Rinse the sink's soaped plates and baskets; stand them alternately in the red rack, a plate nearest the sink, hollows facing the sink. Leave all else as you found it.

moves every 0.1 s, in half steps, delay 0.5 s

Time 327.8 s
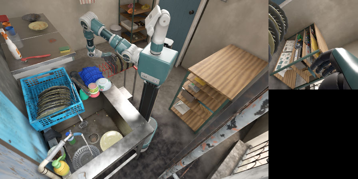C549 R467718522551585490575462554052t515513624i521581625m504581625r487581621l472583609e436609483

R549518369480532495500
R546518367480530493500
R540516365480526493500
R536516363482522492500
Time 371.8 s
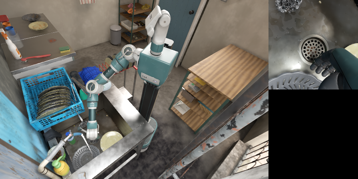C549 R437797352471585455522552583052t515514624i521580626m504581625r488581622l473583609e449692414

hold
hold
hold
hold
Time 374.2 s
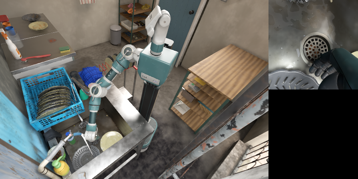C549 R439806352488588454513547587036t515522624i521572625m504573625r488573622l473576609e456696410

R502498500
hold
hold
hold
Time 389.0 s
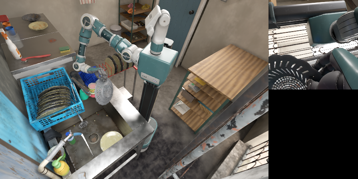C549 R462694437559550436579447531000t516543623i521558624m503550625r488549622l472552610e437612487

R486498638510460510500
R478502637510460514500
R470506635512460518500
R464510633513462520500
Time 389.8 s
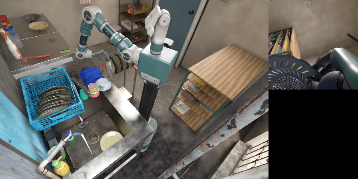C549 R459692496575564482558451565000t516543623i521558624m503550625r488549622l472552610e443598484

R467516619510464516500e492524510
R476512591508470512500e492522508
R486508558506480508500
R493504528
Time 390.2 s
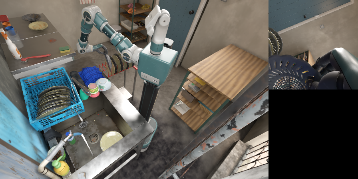C549 R452695521568573503548452574000t516543623i521558624m503550625r488549622l472552610e443598484

R496500510502496502500
R500500500
hold
hold
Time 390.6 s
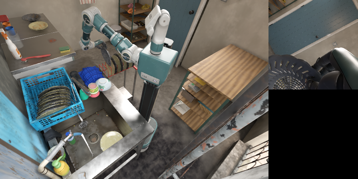C549 R445699548557579524533451581000t516543623i521558624m503550625r488549622l472552610e441601485

hold
R502500496
R500500496
R500500496
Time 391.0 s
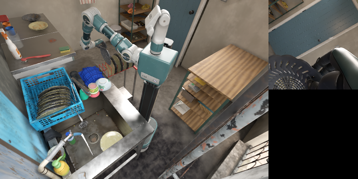C549 R444699550555579527532450581000t516543623i521558624m503550625r488549622l472552610e441602485

hold
hold
hold
R502508500498498500500
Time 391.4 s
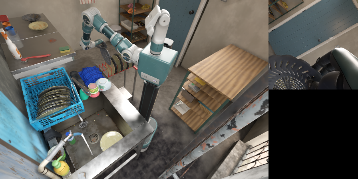C549 R444699550555579527532450581000t516543623i521558624m503550625r488549622l472552610e441602485

R502518502
R502534504496498502500
R502546506494496502500
R502552502494496504500
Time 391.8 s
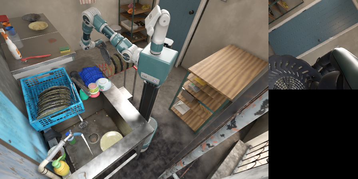C549 R444699550555579527532450581000t516543623i521558624m503550625r488549622l472552610e441602485

R502554498498498504500
R502556496500500506500
R502560496500500508500
R504560494500500508500
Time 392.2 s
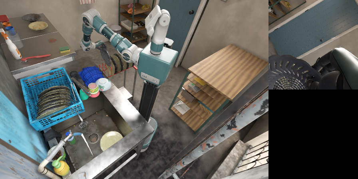C549 R444704551554580526531453583000t516543623i521558624m503550625r488549622l472552610e440605486

R504560494500500508500
R504554494502500508500
R504550496502500506500
R504544496502500506500
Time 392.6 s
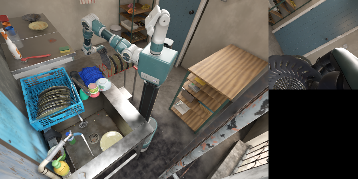C549 R444715551552582525531455584000t516543623i521558624m503550625r488549622l472552610e437613488

R506538496502500506500
R504530496
R504522496502498502500
R504514496
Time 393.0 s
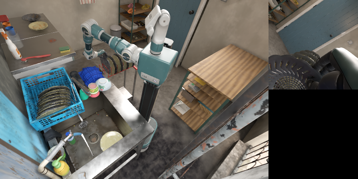C549 R444729550547585525534456583000t516543623i521558624m503550625r488549622l472552610e435622488

R502508496502500502500
hold
hold
hold
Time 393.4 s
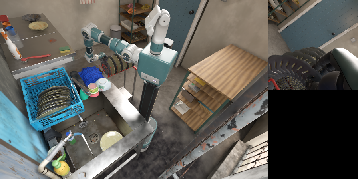C549 R444737550544586526535456583000t516543623i521558624m503550625r488549622l472552610e434629489

hold
R502498500
hold
hold
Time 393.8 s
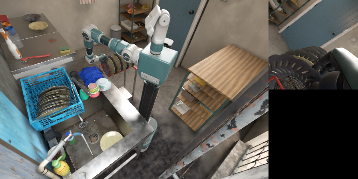C549 R444738549544586527535456582000t516543623i521558624m503550625r488549622l472552610e434631489

R502496498
Ri499487495
hold
R502500498t496518492i499488495m502485491
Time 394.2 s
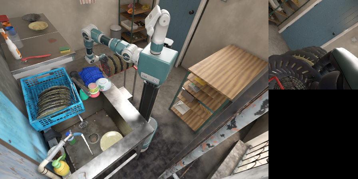C549 R444738550544586527535456583000t516543623i521558624m503550625r488549622l472552610e434631489

Rt496509497i500495498m501493496
Rt499500500i500501500m499500500
Rt500499500m500501500r500501500l500501500
Rt500498500i500502500m500501500r500502500l500502500
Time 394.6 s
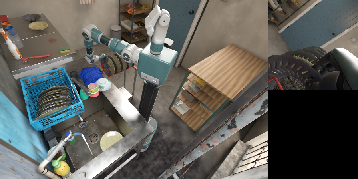C549 R444738550544586527535456583000t516543623i521557624m503550625r488549622l472552610e434631489

Rt499498499i500502499m500502499r500503500l500504500
Rt499497499i500504500m500504499r500505500l500505500
Rt499488500i500510501m500514499r500511500l500514500
Rt499483501i500515501m501514499r500515500l499517500
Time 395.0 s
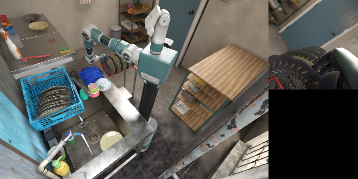C549 R444738550544586527535456583000t516542624i521559625m503551626r488549622l472552610e434631489

Rt499480501i500519501m501515500r500517500l500517500
Rt500483501i500516500m501517501r500518500l501514500
Ri500509500r500514500l501511499
Ri500502500l501507499
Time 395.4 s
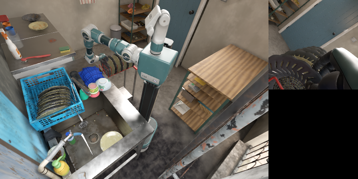C549 R445738550544586527535456583005t516539623i521562624m503555625r488554622l472557610e434631489

Ri500498500
Ri500496500
Rr500501500
hold
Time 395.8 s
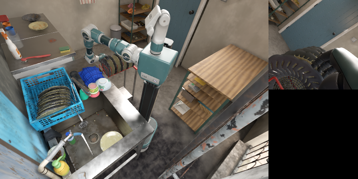C549 R444738550544586527535456583047t515517624i521583625m504575625r488575622l472577610e434631489

R500498498
R500496498
R498486498
R494474496
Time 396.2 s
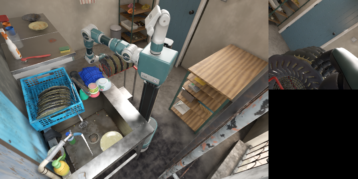C549 R444738550544586527535456583052t515513625i521581625m504580626r488580622l473582609e434631489

R488454494
R482436494500498500500
R484420482498502500500
R493410466496508502500e524418499
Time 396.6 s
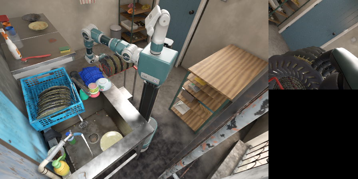C549 R444738549544586527535456583052t515513625i521580625m504580626r488581622l473582609e434631489

R514426440492518506500e530422503
R540454415486532508500
R557484396482542508500
R567504388478546509500
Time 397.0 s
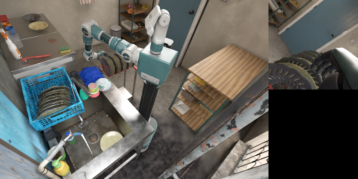C549 R442730549543586528535456583052t515513625i521580625m504580626r488581622l473582609e435623488

R571518384478546505500
R571522382478544501500
R567524380476544499500
R565526378476542497500
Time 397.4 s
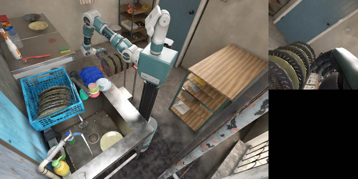C549 R445715534542589515550464579052t515513625i521580625m504580626r488581622l473582609e440606488

R563526376478540495500
R561526374478536493500e499530524
R557524372478534493500
R555524372478532493500
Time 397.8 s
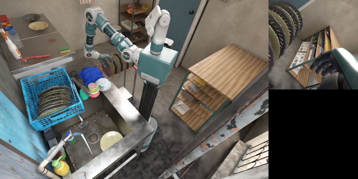C549 R457718513540591491571475566052t515513625i521580625m504580626r488581622l473582609e444601490

R551522371478530491500
R546520367478528491500
R542520365480524491500
R538520363482522490500
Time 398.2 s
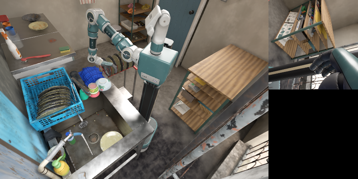C549 R471723483536586464587482545052t515513625i521580625m504580626r488581622l473582609e445604494

R534518361482518492500
R530516361482514494500
R526518361484510498500
R520520359484506500500
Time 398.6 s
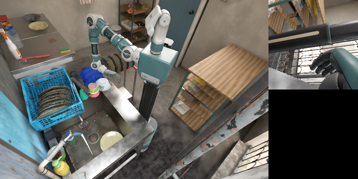C549 R480727456532577445594482529052t515513625i521580625m504580626r488581622l473582609e443613496

R514522360482500504500
R506526360482494510500
R500532362483488520500
R494538368483484526500e482582416
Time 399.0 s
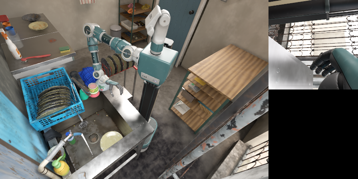C549 R486730428528568432596481521052t515513625i521580625m504580626r488581622l473582609e436629493

R489544382483480532500e484564408
R485552396485476540500
R486558418489470544500
R486560434491466546500
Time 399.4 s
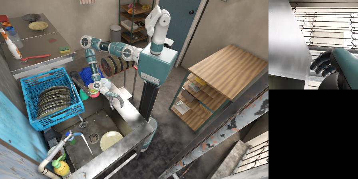C549 R488735399527561425596488524052t515513625i521580625m504580626r488581622l473582609e431648483

R487562452493464548500
R487562464493462550500
R485562478493458550500
R484560486493456550500
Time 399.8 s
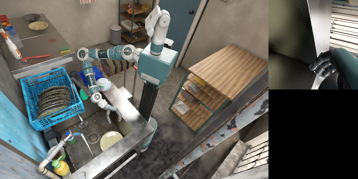C549 R485745375524559423591515540052t515513625i521580625m504580626r488581622l473582609e427663464

R482560494493454548500
R482558498491452546500
R482558504489450544500
R482556508489448542500
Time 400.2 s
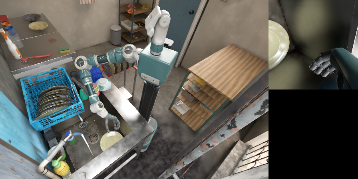C549 R481758365524563426566545560052t515513625i521580625m504580626r488581622l473582609e427667446

R480554513489446540500e513512470
R480552515487444538500e513514474
R480550515487442536500
R480550519487440534500
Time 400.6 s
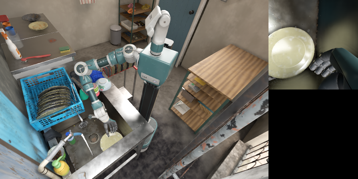C549 R478769364527566430530563572052t515513625i521580625m504580626r488581622l473582609e428669433

R480544519489440530500
R483540520491444528500
R488530516493454522500e506520510
R492520512494468514500e504518514
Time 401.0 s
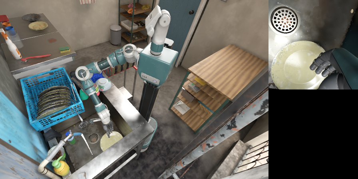C549 R474783367535569437477572566052t515513625i521580625m504580626r488581622l473582609e431672427

R496510506496482508500
R498504502
hold
hold
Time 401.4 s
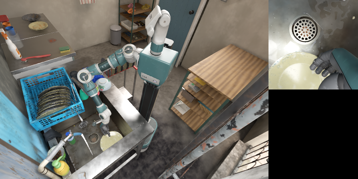C549 R470792371544573448439567542052t515513625i521580625m504580626r488581622l473582609e433676426

hold
hold
hold
hold
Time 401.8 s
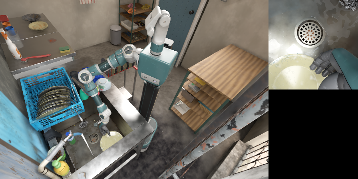C549 R469794373547574452431565533052t515513625i521580625m504580626r488581622l473582609e434678428

R502498502
hold
hold
hold
